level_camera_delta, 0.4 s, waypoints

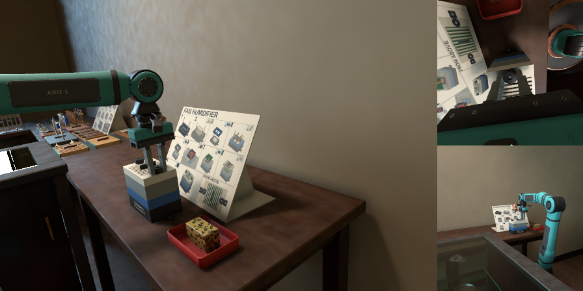R -197 259 749, 0 100 0, -77 0 -64, 26. Camera 407, -3 27 96, 100 10 0

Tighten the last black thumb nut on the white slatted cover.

R500500499500618500474
